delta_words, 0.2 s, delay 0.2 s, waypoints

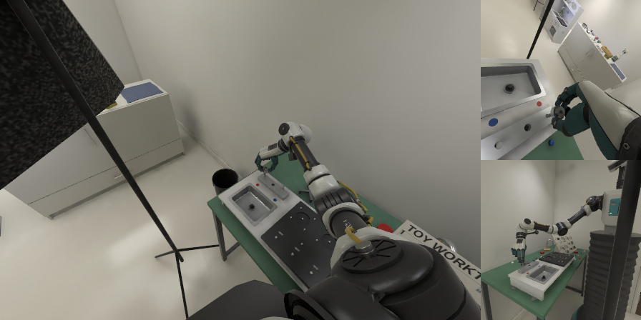R 113 615 578, -2 100 0, -98 -2 21, 23, tips 15 26 124, 24 64 124, 7 65 125, -10 43 56, -22 42 50. Base. Head -30 44. Camera 1568, 0 70 72, 100 0 0

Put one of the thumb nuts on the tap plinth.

R left 3 down 1 near 1 close 15t500515496i499495499m499492498r500500500l500500500 B500500500 E501500
